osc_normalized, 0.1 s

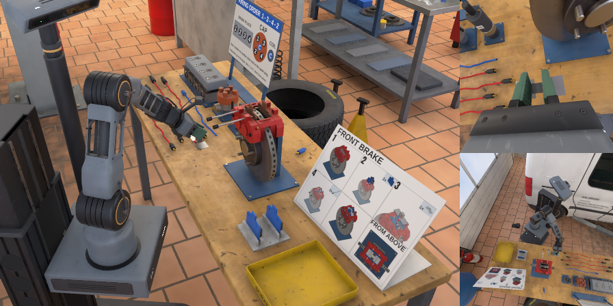R 260 451 159, 66 35 -67, 48 -88 1, 21. Base. Camera 477 -884 1034, -7 81 -58, 100 8 -1

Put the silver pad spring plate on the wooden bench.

[-0.015, -0.006, -0.135, 0.000, 0.000, 0.000, 1.00, 0.000, 0.000, 0.000]
